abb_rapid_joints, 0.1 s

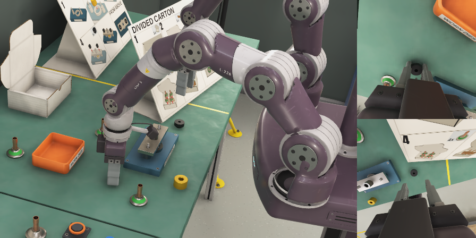R joints 20 10 26 114 0 30 -3, 355 -295 130, -1 0 -100, -29 -96 0, 46. L joints -21 44 26 74 0 35 30, 486 24 16, 0 0 -100, 15 -99 0, 28. Torso joints 706. Base. Camera 276 1213 948, 5 -85 -52, -98 -13 12
T_ROB_R: MoveAbsJ [19.7,10.1,26.0,114.3,-0.2,29.8,-2.9], vmax, fine, tool0;
T_ROB_R: g_MoveTo 46.4;
T_ROB_L: MoveAbsJ [-21.2,44.3,26.5,74.3,-0.2,35.0,30.2], vmax, fine, tool0;
T_ROB_L: g_MoveTo 28.4;
Set_torso [705.5];
Set_base [0.0,0.0,0.0];

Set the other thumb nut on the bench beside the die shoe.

T_ROB_R: MoveAbsJ [19.7,10.2,26.1,114.3,-0.2,29.7,-2.9], vmax, fine, tool0;
T_ROB_L: MoveAbsJ [-21.3,44.6,26.5,74.2,-0.2,34.8,30.2], vmax, fine, tool0;
T_ROB_L: g_MoveTo 0.0;
